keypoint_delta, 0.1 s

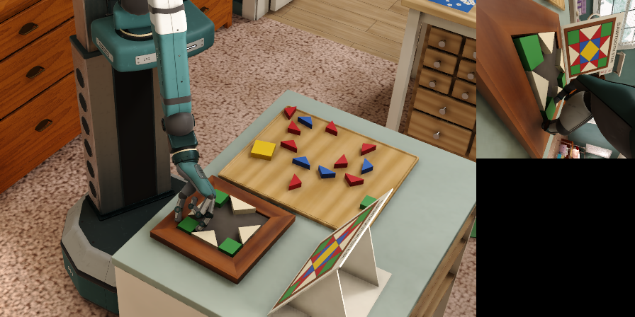R -68 1313 1310, -33 78 -53, 84 -2 -55, 27, tips 13 19 124, 15 76 125, 7 45 64. Base. Camera 1352, 2 65 76, 100 -4 0

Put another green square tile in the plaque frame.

R502485501497500502504500497t502497500i500501500m500500500 B500500500
